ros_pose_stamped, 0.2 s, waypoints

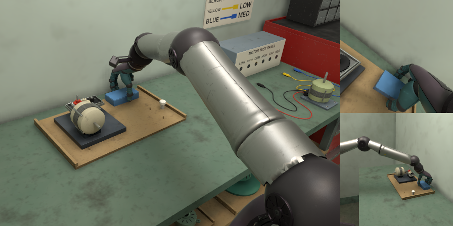R 724 -408 33, 0 0 -100, 96 -26 0, 68, tips 15 6 124, 24 88 125, 6 89 125, -10 40 66, -22 39 60. Camera 72 363 585, 43 -73 -53, -84 -54 6
pose: {position: {x: 0.7236, y: -0.4083, z: 0.0326}, orientation: {x: -0.795, y: -0.607, z: 0.001, w: 0.001}}
gripper: {position: 0.0679}
thumb: {thumb_x: 0.0148, thumb_y: 0.0060, thumb_z: 0.1243}
index: {index_x: 0.0238, index_y: 0.0884, index_z: 0.1253}
middle: {middle_x: 0.0063, middle_y: 0.0893, middle_z: 0.1251}
ring: {ring_x: -0.0101, ring_y: 0.0402, ring_z: 0.0664}
little: {little_x: -0.0217, little_y: 0.0393, little_z: 0.0600}

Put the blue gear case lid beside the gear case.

pose: {position: {x: 0.7237, y: -0.4080, z: 0.0319}, orientation: {x: -0.793, y: -0.609, z: 0.002, w: -0.001}}
gripper: {position: 0.0671}
thumb: {thumb_x: 0.0148, thumb_y: 0.0075, thumb_z: 0.1243}
index: {index_x: 0.0238, index_y: 0.0861, index_z: 0.1253}
middle: {middle_x: 0.0062, middle_y: 0.0862, middle_z: 0.1255}
ring: {ring_x: -0.0101, ring_y: 0.0402, ring_z: 0.0666}
little: {little_x: -0.0214, little_y: 0.0393, little_z: 0.0602}
